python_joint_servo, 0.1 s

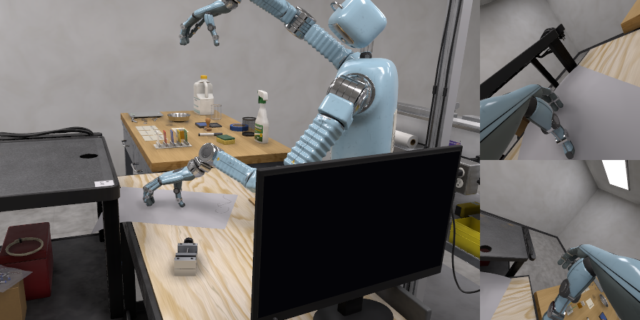R joints 125 34 -73 67 -102 87 -119, 590 62 553, 0 0 -100, 100 0 0, 108, tips 16 23 126, 25 155 127, 7 155 127, -11 156 122, -28 156 103. L joints 22 29 -16 90 2 -63 42, 606 266 16, 1 0 -100, -96 -28 -1, 93, tips 16 -35 127, 25 -143 127, 6 -145 127, -11 -144 122, -28 -147 106. Torso joints 486. Camera -170 1415 562, 39 -88 -27, -91 -41 3
right.servo_j([2.176, 0.593, -1.266, 1.172, -1.784, 1.516, -2.086])
right.gripper.move(0.108)
right.move_thumb(0.016, 0.023, 0.126)
right.move_index(0.025, 0.155, 0.127)
right.move_middle(0.007, 0.155, 0.127)
right.move_ring(-0.011, 0.156, 0.122)
right.move_little(-0.028, 0.156, 0.103)
left.servo_j([0.387, 0.500, -0.280, 1.579, 0.040, -1.094, 0.741])
left.gripper.move(0.093)
left.move_thumb(0.016, -0.035, 0.127)
left.move_index(0.025, -0.143, 0.127)
left.move_middle(0.006, -0.145, 0.127)
left.move_ring(-0.011, -0.144, 0.122)
left.move_little(-0.028, -0.147, 0.106)
torso.move(0.486)

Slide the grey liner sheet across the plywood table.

right.servo_j([2.176, 0.592, -1.266, 1.169, -1.784, 1.515, -2.087])
left.servo_j([0.385, 0.418, -0.273, 1.588, -0.125, -1.225, 0.871])
left.gripper.move(0.092)
left.move_thumb(0.016, -0.034, 0.126)
left.move_middle(0.006, -0.143, 0.128)
left.move_ring(-0.011, -0.145, 0.122)
